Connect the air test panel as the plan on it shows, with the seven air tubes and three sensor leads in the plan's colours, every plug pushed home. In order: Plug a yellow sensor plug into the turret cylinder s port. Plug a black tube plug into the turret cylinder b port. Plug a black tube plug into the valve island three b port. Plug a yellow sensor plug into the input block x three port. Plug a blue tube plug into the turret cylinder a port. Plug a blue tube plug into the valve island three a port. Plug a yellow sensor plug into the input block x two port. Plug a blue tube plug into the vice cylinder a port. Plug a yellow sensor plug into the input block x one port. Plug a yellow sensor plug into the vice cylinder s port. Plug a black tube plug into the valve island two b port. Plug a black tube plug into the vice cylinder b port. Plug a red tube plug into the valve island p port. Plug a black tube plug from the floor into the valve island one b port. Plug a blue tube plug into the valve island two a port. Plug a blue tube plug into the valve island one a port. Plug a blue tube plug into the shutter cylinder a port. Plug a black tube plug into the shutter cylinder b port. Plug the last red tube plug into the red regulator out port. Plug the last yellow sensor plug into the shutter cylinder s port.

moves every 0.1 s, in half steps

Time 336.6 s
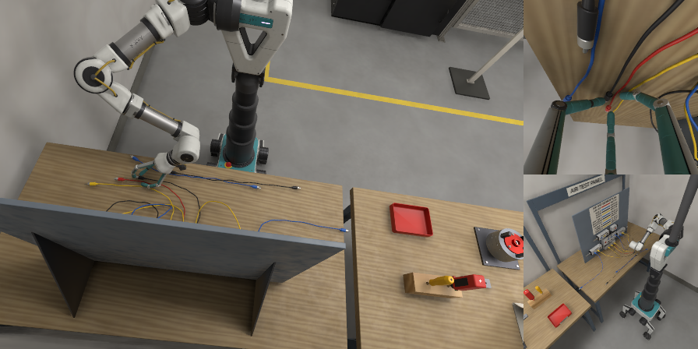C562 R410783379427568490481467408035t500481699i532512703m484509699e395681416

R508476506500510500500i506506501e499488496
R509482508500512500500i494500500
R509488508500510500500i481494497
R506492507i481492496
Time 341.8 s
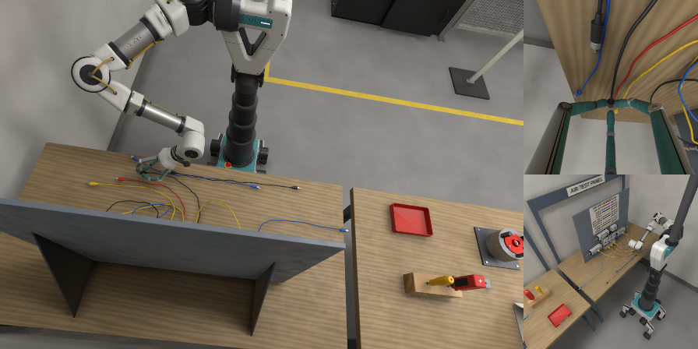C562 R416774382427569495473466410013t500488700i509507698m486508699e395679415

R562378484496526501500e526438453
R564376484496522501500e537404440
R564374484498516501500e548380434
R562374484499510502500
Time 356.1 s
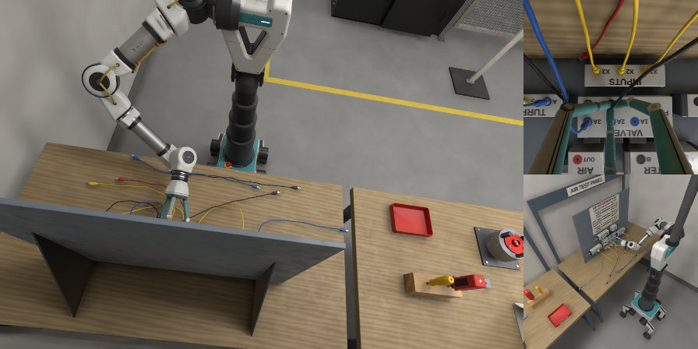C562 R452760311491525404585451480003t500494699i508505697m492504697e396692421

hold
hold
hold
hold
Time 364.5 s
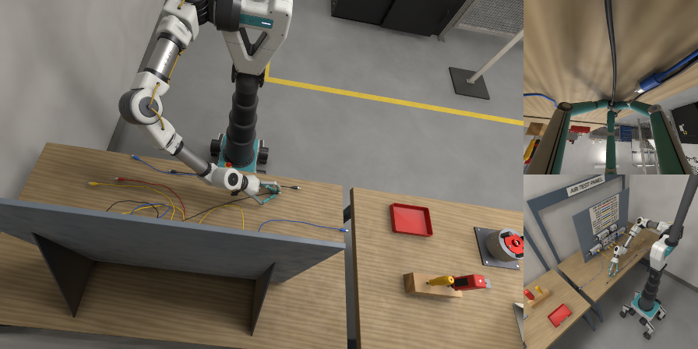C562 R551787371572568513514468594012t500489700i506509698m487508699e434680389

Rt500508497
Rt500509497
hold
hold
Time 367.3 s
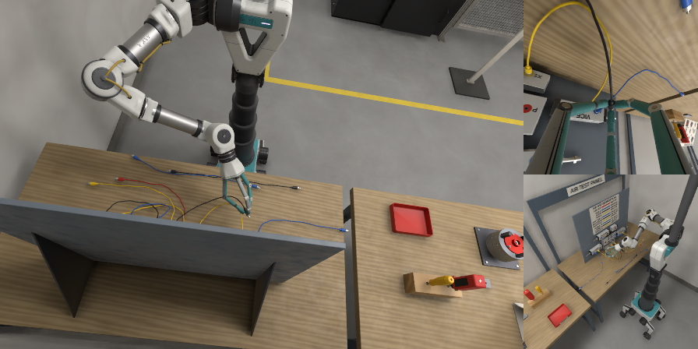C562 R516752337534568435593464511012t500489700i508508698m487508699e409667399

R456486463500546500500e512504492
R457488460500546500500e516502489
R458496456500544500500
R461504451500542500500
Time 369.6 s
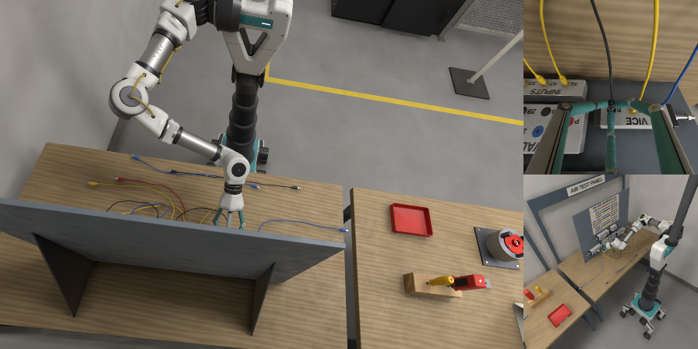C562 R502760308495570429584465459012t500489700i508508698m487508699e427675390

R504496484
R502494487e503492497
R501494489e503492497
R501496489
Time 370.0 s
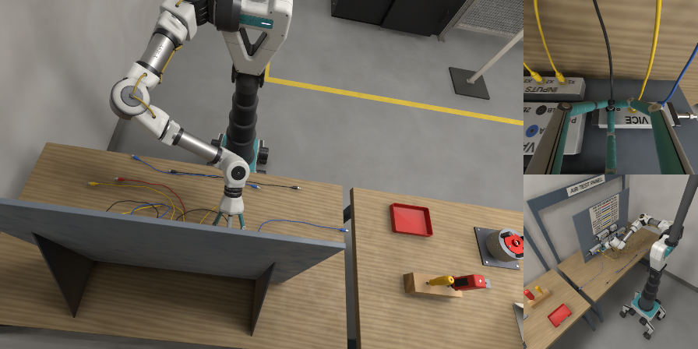C562 R502759305496571430584465459013t500489700i509507698m487508699e428674390

hold
hold
hold
R501496498
hold
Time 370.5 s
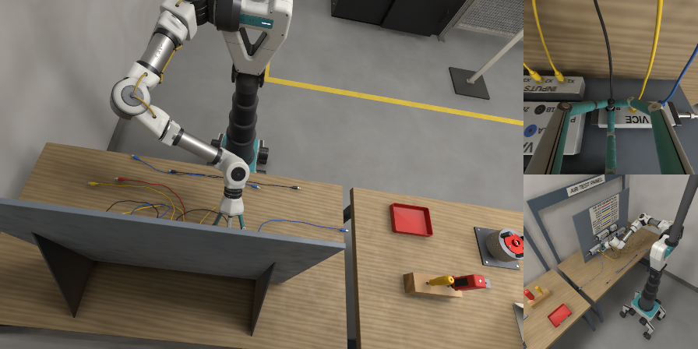C562 R502759304496571430584465459013t500488700i510507698m487508699e428673389

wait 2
Rt500505498i496494498
Rt500499500i500500501
Ri501500500m499501500
Rt500499500i501501500m498501500
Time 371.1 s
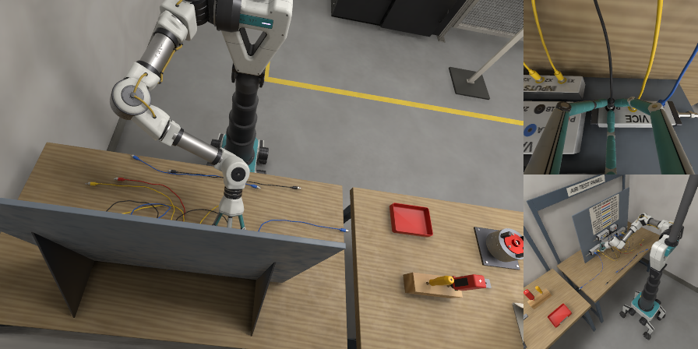C562 R502759304496571430584465459015t500487700i511507699m487508699e428673389

Rt500499500i502501499m497501500
Rt500498500m497502500
Rt500496500i503502500m495503500
Ri501501500m495503500
Rt500499500m494503501
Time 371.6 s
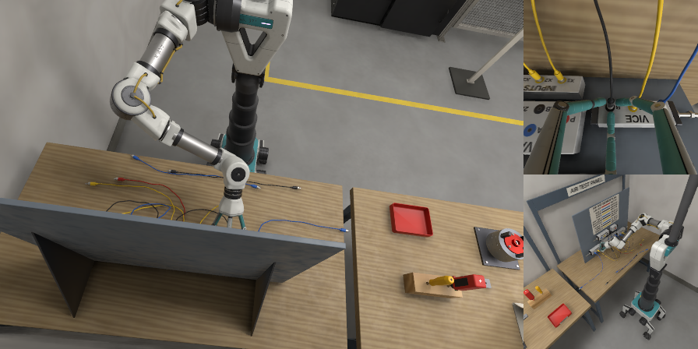C562 R502759304496571430584465459023t500482700i514509698m484510698e428673389

hold
R501498502496500501500m494503502
R501500504490502501500m494504502
R502506508482502501500m493504502
R502510514471502502500
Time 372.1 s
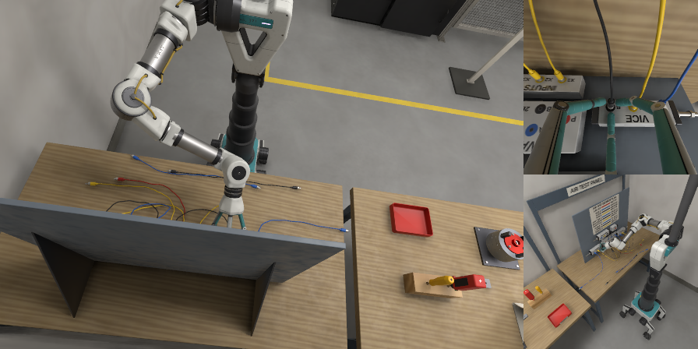C562 R502759304495569427584464460023t500483700i514509698m483511699e428676390

R503514518464502504500
R504516520459502503500e508558514
R506516521457502504500t500498500i501500501m503498500e516560514
R505516519457502504500i502500501m505497500e521560515
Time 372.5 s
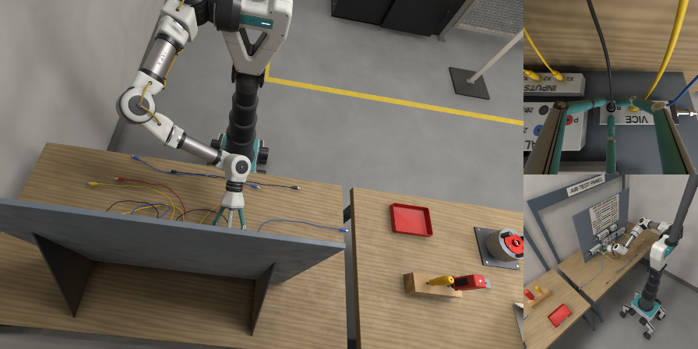C562 R502761306493549413584457468027t500482700i514509698m478513700e430685392

R505516519459502503500i502500501m505497500e523560516
R505514517463502502500e522560519
R504510513471502502500i501500500e514556521
R503506510480500502500i501500500e506548521
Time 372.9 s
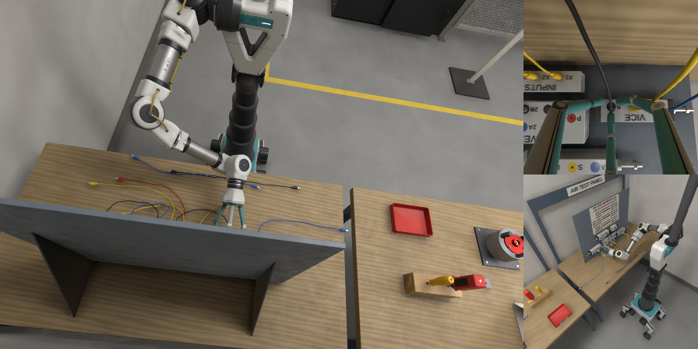C562 R502762308491530405585452477025t500481700i516509699m483510700e433695395

R504502507488500501500e502532516
hold
R503498503496500501500
hold
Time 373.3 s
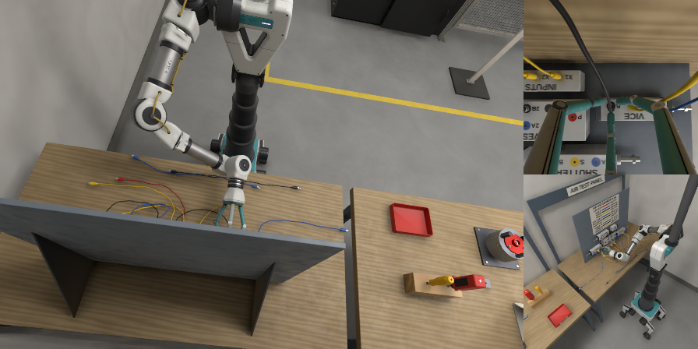C562 R502763308491524403585451479026t500481700i516509699m483510700e434699397

hold
hold
Rt500515497i483490494m517490493
hold
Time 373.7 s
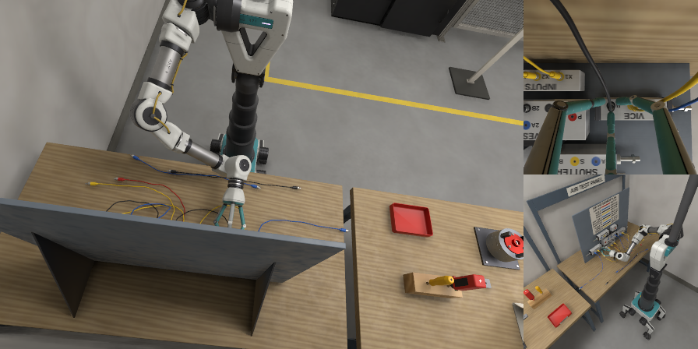C562 R502763308491524403585451480016t500485699i512507698m487508698e434700397

Rt500514497i485491495m516490494
Rt500513497i484492493m516492494
Rt500513497i483492493
Ri483492492m516491493
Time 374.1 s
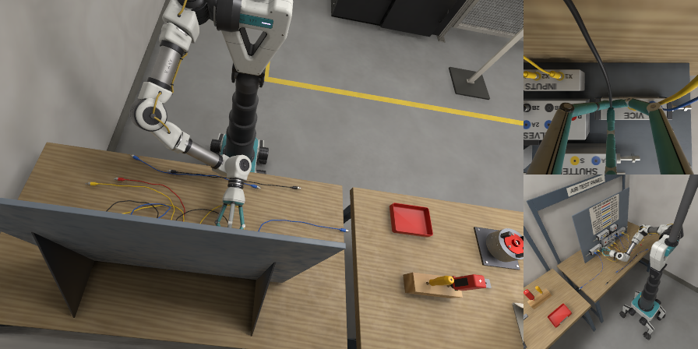C562 R502762309491524403585451480003t500494699i507504697m492505697e434700397

Ri483491492
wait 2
R502494499
R499490498
R500488494
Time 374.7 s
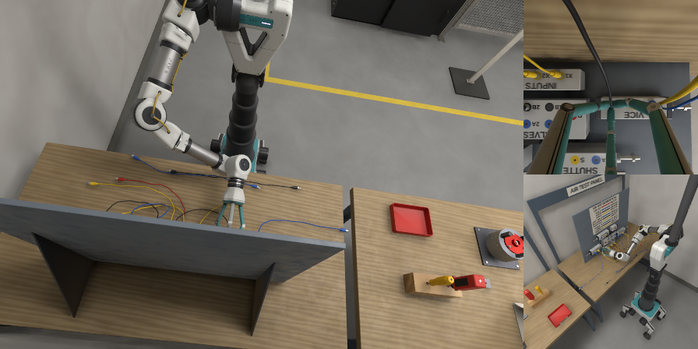C562 R502762309491524403585451480003t500494699i507504697m492505697e434699397

R499490490
R500492485
R498496480
R497496476
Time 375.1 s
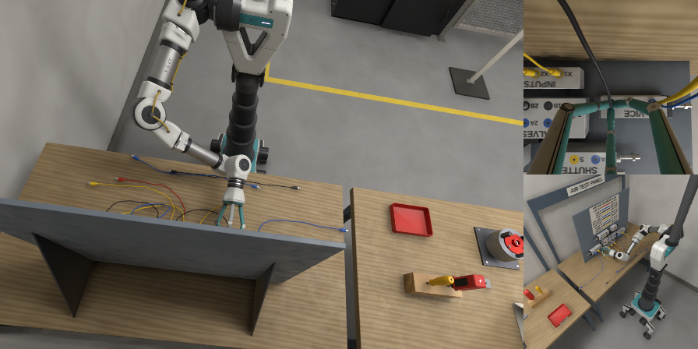C562 R502761308491524403585451480003t500494699i507504697m492505696e433699397

R497496474
R497498474
R497498474
R497498474
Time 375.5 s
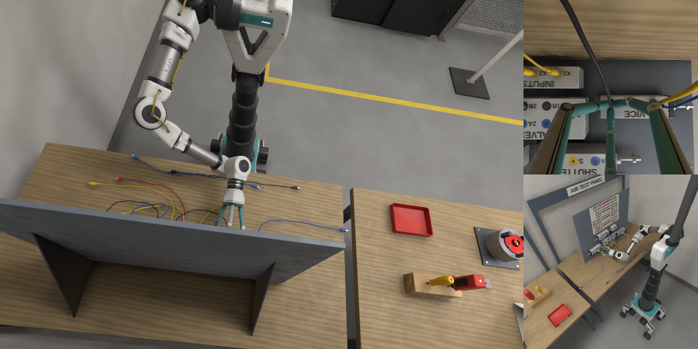C562 R502761307491524403585451480003t500493699i507503696m493504696e434699397

hold
hold
R498498484
R498498492
R500498500
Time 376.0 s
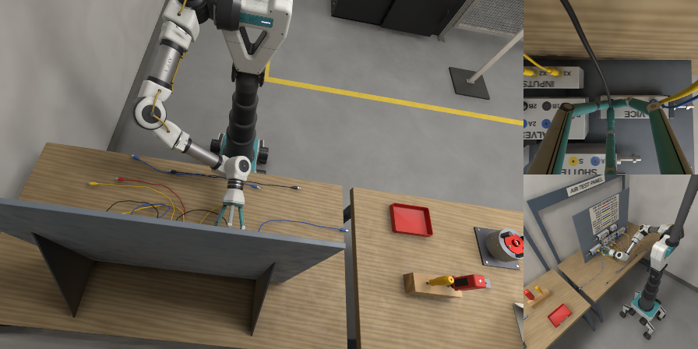C562 R502761307491524403585451480003t500493699i507503696m492504696e434699397

R500498506
R502498506
R502498506
hold
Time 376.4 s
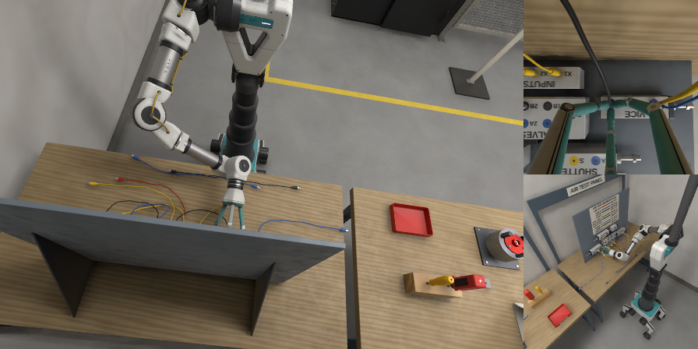C562 R502761307491524403585451480003t500494699i507504697m492505697e433699397

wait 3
R502498506i483490492
Re499494496
hold
R504498505
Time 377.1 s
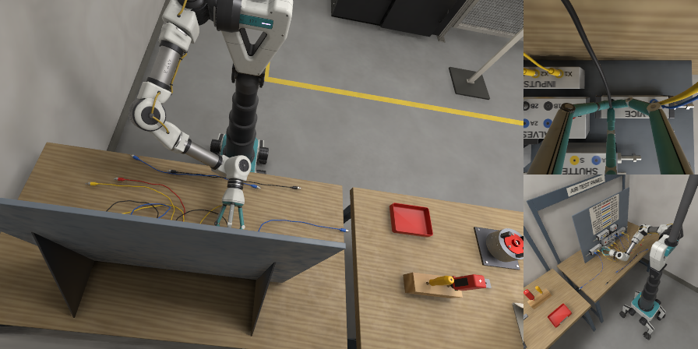C562 R502761307491524403585451480003t500494699i507504697m492505697e433699397

hold
hold
Rt500488500i508505503m492504503
R504496507t500483500i512507504m489506504
R504482513t500482501i514508504m487507504
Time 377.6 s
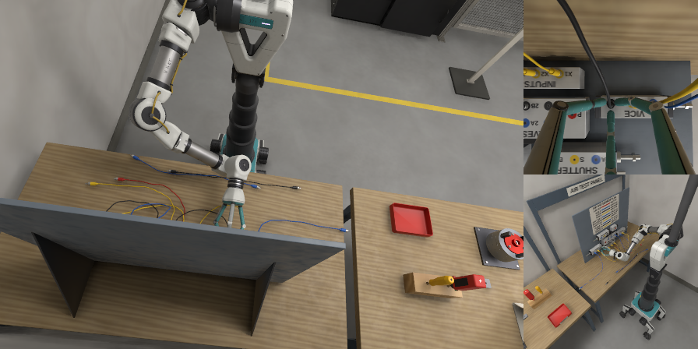C562 R502761308491524403585451480025t500480699i516509700m484509700e433699397

R503464518504500501500t500496501i505503501m495502501
R503446524514500498500t500503500i499499499m501499499
R502438530526502497500i497498499e462450492
R503436532536502496500t500502500
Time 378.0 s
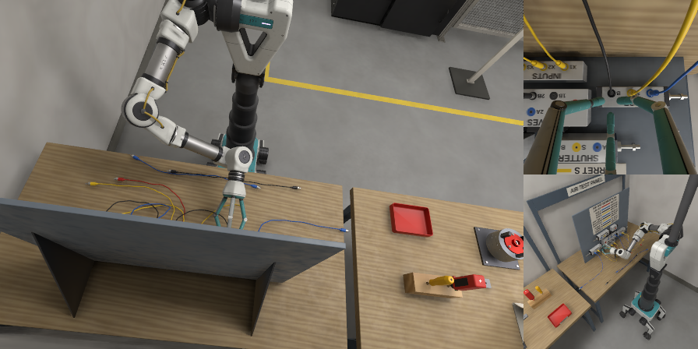C562 R502754311491531405584452476027t500480699i517510700m483510700e429694397

R500444535543504496500m501500500
R484454540541510497500
R464466548536522496500e471464500
R440480552526532497500e477484507
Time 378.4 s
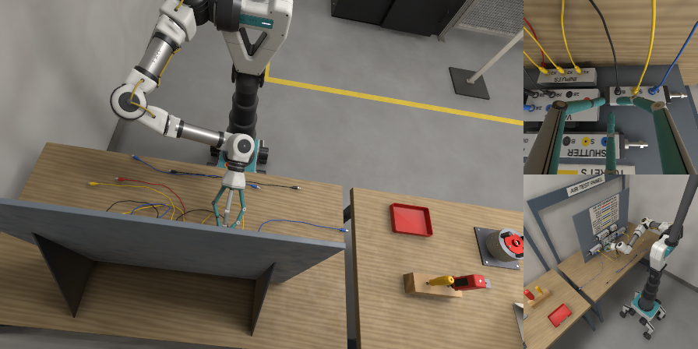C562 R499748319487552416582457461025t500481700i517510700m483510699e423686396

R424494553518542497500e480502512
R415506553510546499500e482518518
R411508552506548500500e483524519
R409508553504548501500e481524522
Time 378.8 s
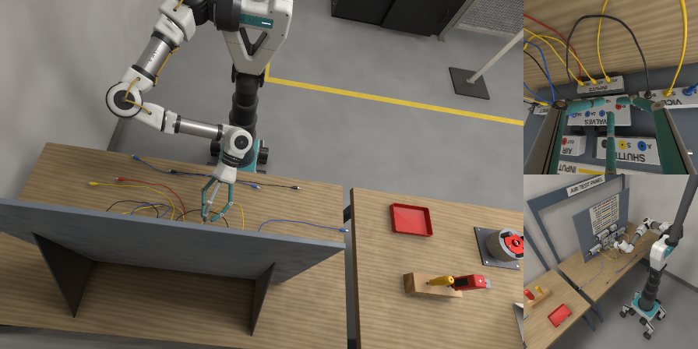C562 R482748329466560428566460436025t500481700i517510700m483510699e420687398

R409510553504548501500e479524523
R408510551504548501500e476524526
R408510551504548501500e476522526
R408508549504548499500e474516526
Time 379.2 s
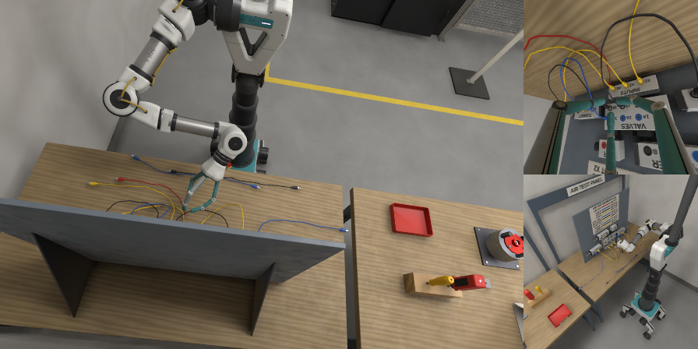C562 R464751339448562442545462419025t500481700i517510700m483510699e416691402

R408510551504548499500e469486515
R408508549504548499500e469454501
R406508550504548499500e467430493
R406508550504548499500e463436500
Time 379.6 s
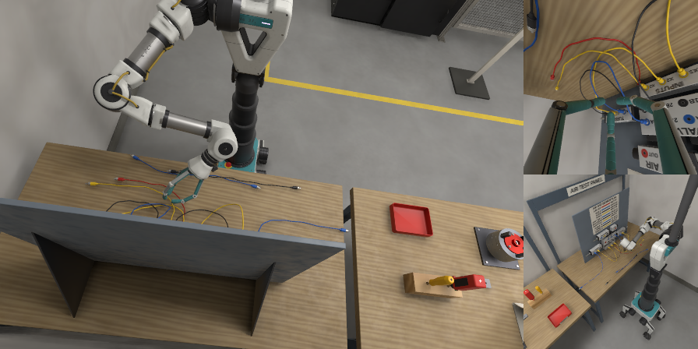C562 R449753347436563457524463410025t500481700i517510700m484510699e411686404

R404510550503548497500e463446508
R404510550503548497500e456460521
R404510548503548497500e456452521
R402512551503548497500e459442518
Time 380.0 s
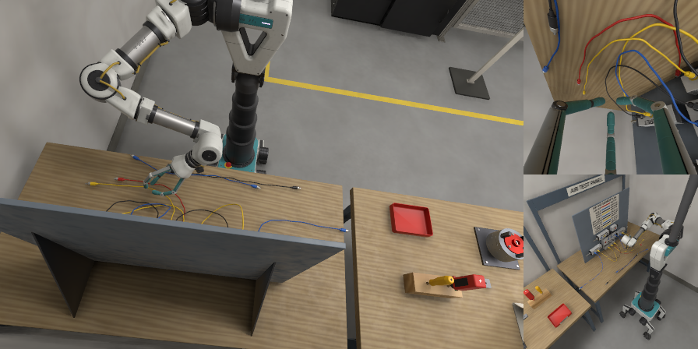C562 R431755357428565478497465407025t500481700i517510700m484510699e404678406

R400514549503548495500e461434517
R394524553503546495500e455454532
R393536555503542495500e450480545
R396552557501534498500e451504554
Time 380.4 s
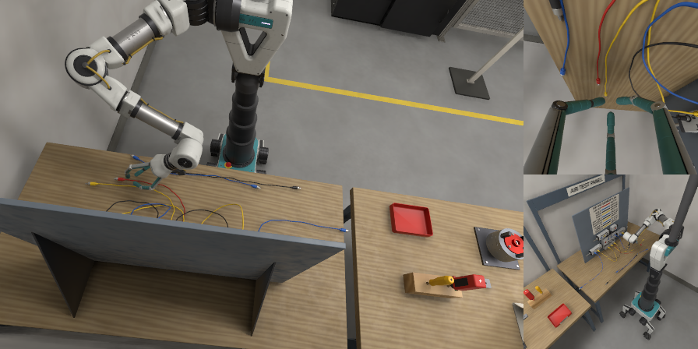C562 R410761368426567501468466411025t500481700i517510700m484510699e397669410

R401564553501528498500
R418568546501518498500
R434564538500510500500
R454550528500504500500e481526535
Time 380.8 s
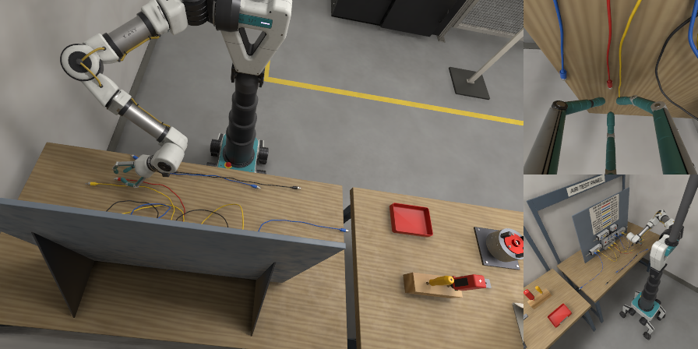C562 R396772376427568509459467415025t500481700i517510700m484510699e390673419

R472532518
R486516510
R495508505
hold
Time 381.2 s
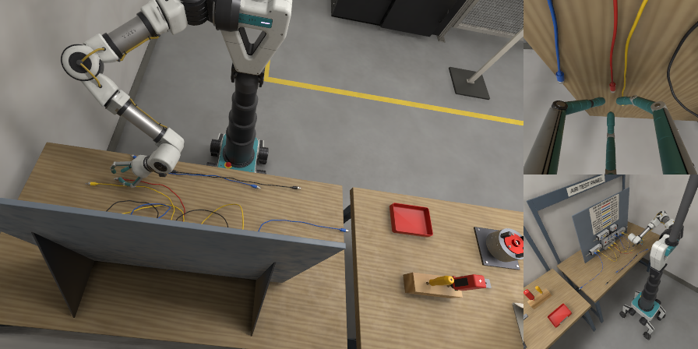C562 R393776378427568510458467415025t500481700i517510700m484510699e389675421

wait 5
R502496501
R504496499
hold
R502496499
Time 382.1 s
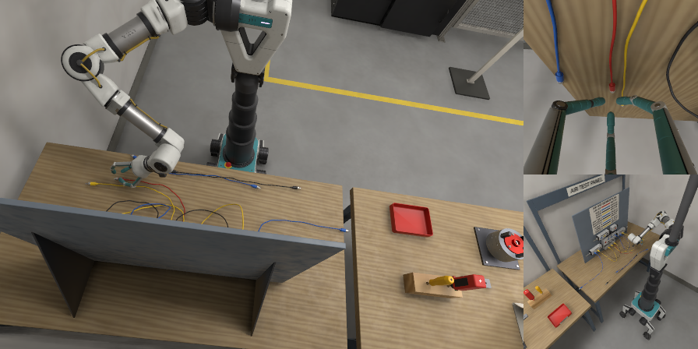C562 R393776378427568510458467415025t500481700i517510700m484510699e389675421

hold
hold
R496514501500496500500t500502499i498499499m502499499
R492530500500490500500t500507498i491495497m508495497
R490542501500488500500t500502500i498499500m501499500
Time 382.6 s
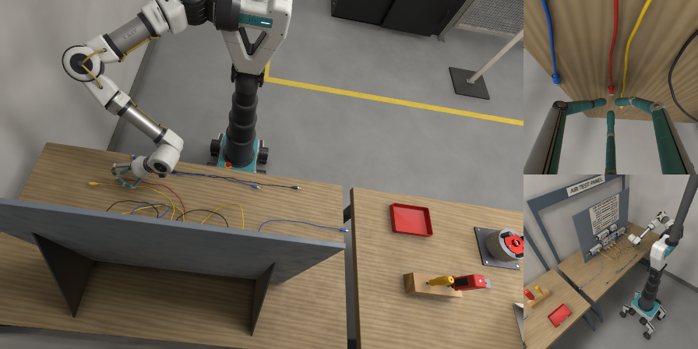C562 R392779377427568507461468414014t500486698i511507698m488507698e389676422

R492542500t500503499i495497499m504497499
R496532501t500510497i488493496m513493496
R501518502498498501500t500499501i502501501m499501501
R502508506
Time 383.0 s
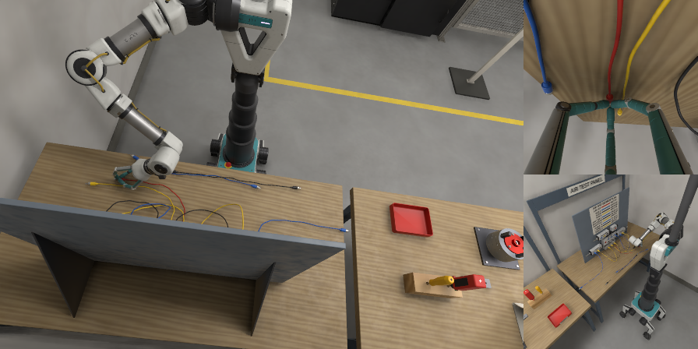C562 R391785377427568505463467413009t500488698i509505698m491505698e390679422

R502502508
R501500512500502500500
R504502513
R503506512
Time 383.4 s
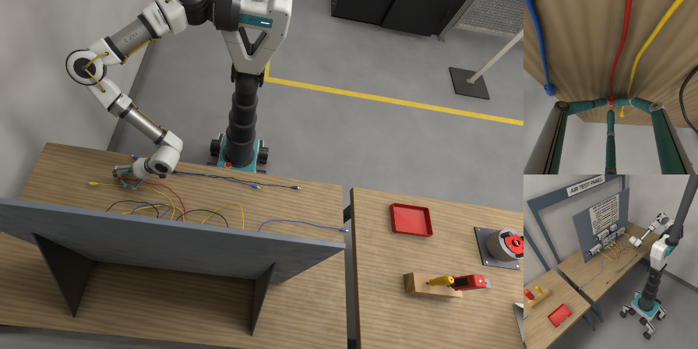C562 R391786379427568506463467413018t500484700i513508699m487508699e390680422

R502510506
R502508501
R502504499
hold
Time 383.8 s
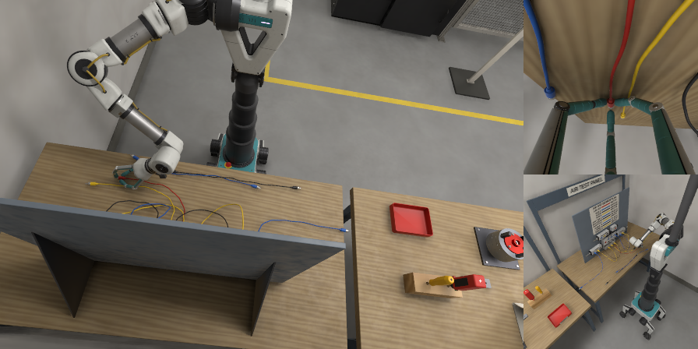C562 R391787379427568506463467413017t500485699i512508699m487508699e390681422

Ri502500500
Rt500498500
hold
Rt500498501i503500501
hold
hold
Rt500497501i504500501
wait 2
Rt500514497i483490493
hold
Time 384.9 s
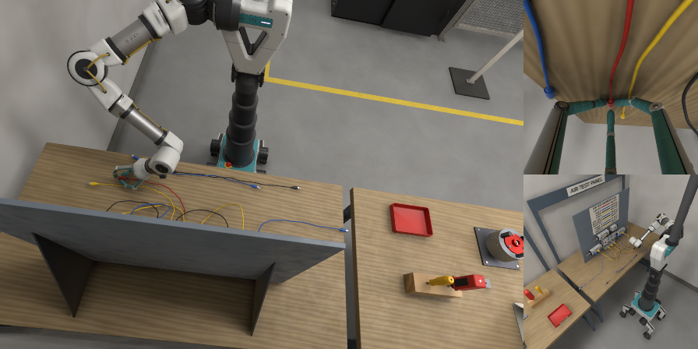C562 R391787379427568506463467413014t500487699i511507698m487508699e390681422

Rt500511498i486491494
Rt500508498i493486495
Ri496485496
Ri497486497
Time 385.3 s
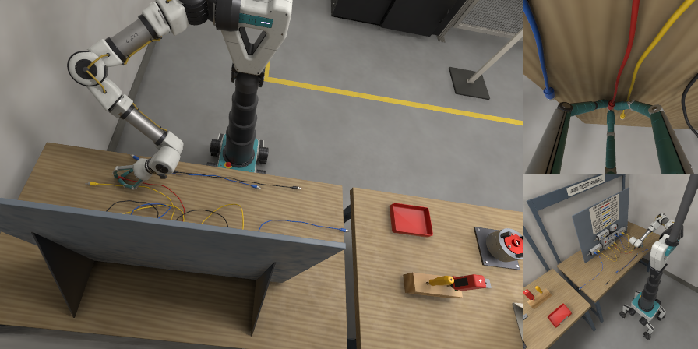C562 R391787379427568506463467413012t500490699i506509697m487508699e390681422

Rt500509497
hold
hold
R501496502
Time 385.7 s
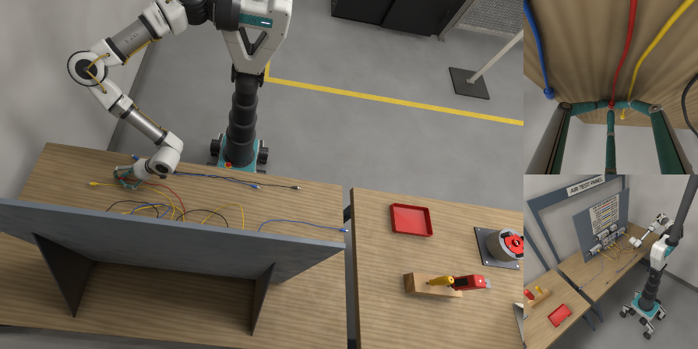C562 R391787379427568506463467413012t500490699i508509698m487508699e390681422

R501492502
R501484502e496488499
R501478504
R503476503
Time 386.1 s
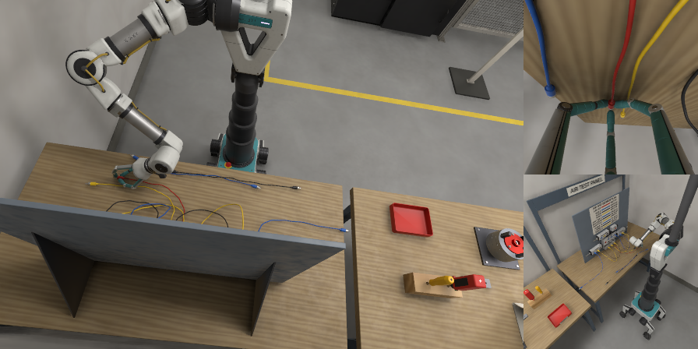C562 R391785379427568506463467413012t500489699i508508698m487508699e389679422

R502478501
hold
hold
R502494501
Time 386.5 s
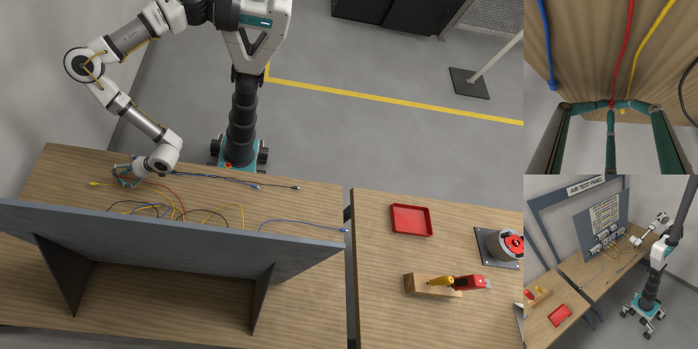C562 R391783379427568506463467413012t500489699i508508698m487508699e389678423

hold
hold
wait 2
R502494501
R502490501
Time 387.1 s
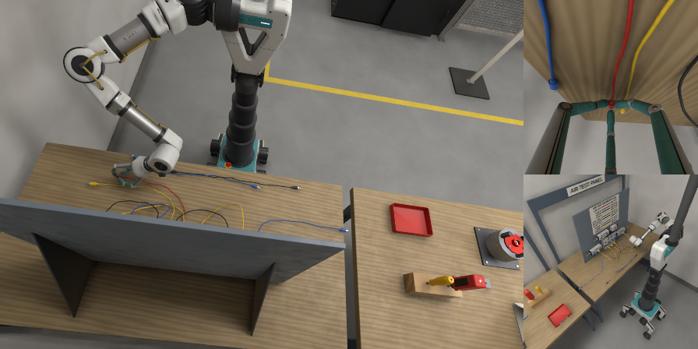C562 R391783379427568506463467413012t500489699i508508698m487508699e389678423

R507474502
R517456501498502501500
R542432503
R568416504498502501500e504474484
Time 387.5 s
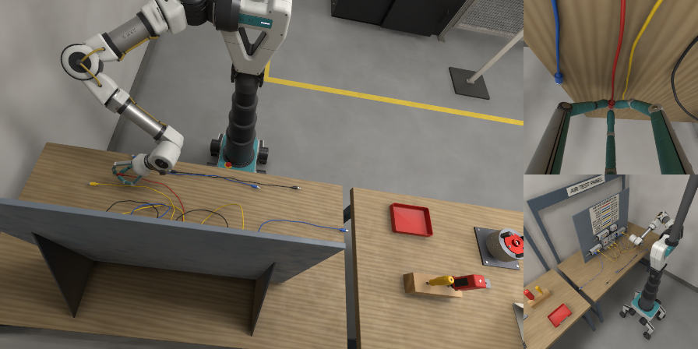C562 R394777379427568506462467414012t500489699i508508698m487508699e388676423

R586404503496502501500e511472474
R594398500496502501500e517468466
R591394499496502501500e526448453
R589392498e532418443
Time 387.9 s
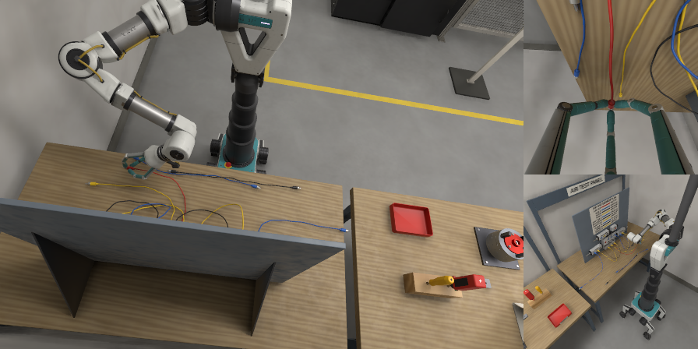C562 R409760379427569504462464415012t500489699i508508698m487508699e391670417

R582388497498500501500e544392435
R580384496498498501500
R575380493501496502500
R571380494501496502500e560354456
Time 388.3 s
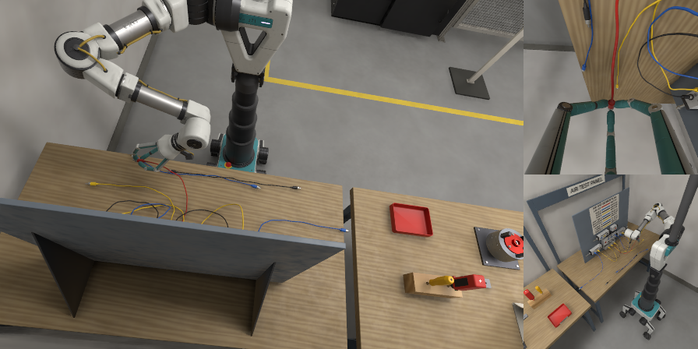C562 R422741378427568502463463415012t500489699i508508698m487508699e397654408

R568378491502494499500e576320462
R566374492501496502500e584314472
R567372493501494502500e576338495
R563374495501492502500e565366509
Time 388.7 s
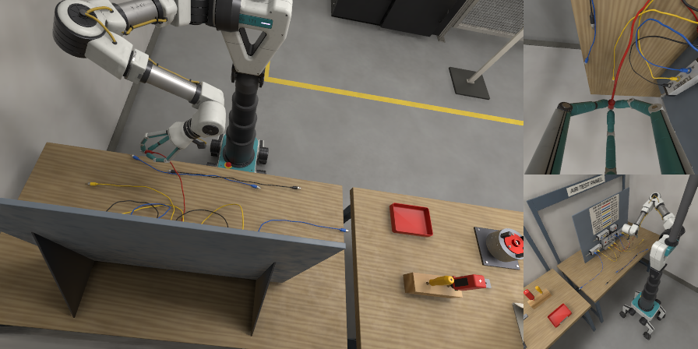C562 R434720376427568499467463413012t500489699i508508698m487508699e411625402

R558374492501490502500e563370524
R554372493501486504500e557382532
R548370495500482506500e559378546
R545368496500480506500e551388554
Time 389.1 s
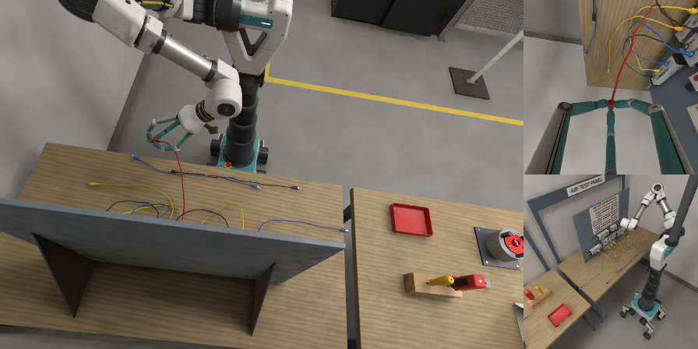C562 R443698374426567493475462411012t500489699i508508698m487508699e423603407

R539368497498476509500e551388569
R537368498499474511500e537404573
R540370495499470511500e541410578
R550374492499466511500e541418578
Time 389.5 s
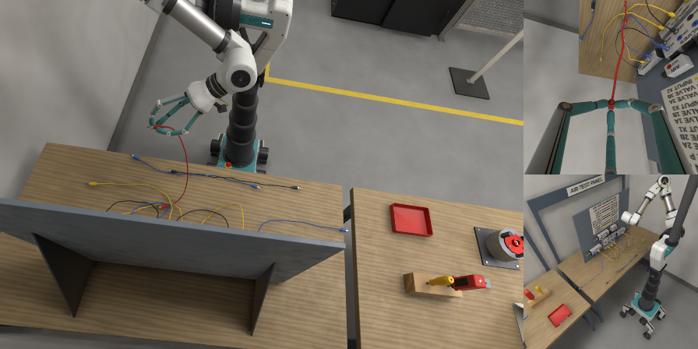C562 R449675372424562480491461408012t500489699i508508698m487508699e431585419

R569388487497464511500e543434563
R588404481496462509500e543456540
R607432474498462507500e548474514
R618456469499462504500
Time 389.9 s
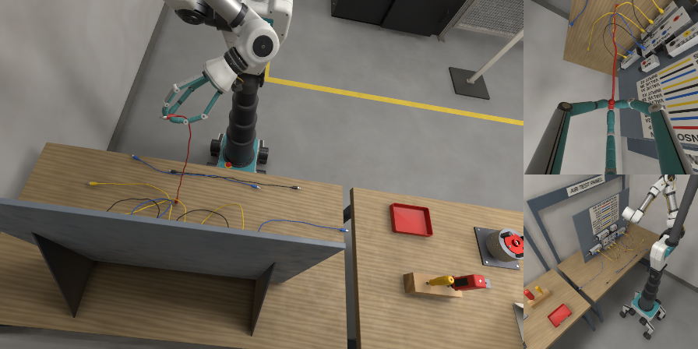C562 R462658367428558463514459410012t500489699i508508698m487508699e440576427

R626478468499464502500
R630490467498466501500
R632496467499466498500
R630500467500466500500e563508472
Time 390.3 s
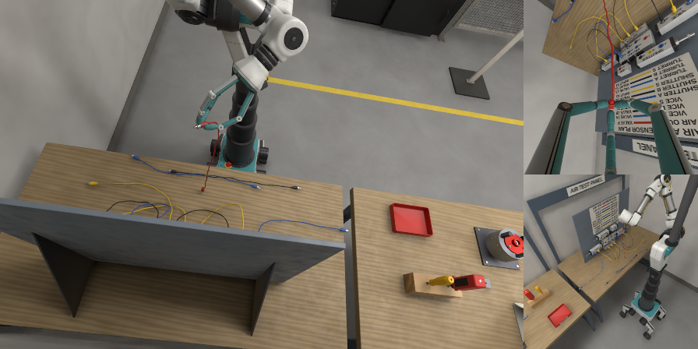C562 R482655361435557450530459414012t500489699i509508698m487508699e452575423

R630500467500466500500e562510476
R628500468500466500500e562512476
R630500467499466498500e557516475
R628500466499466498500e556516476
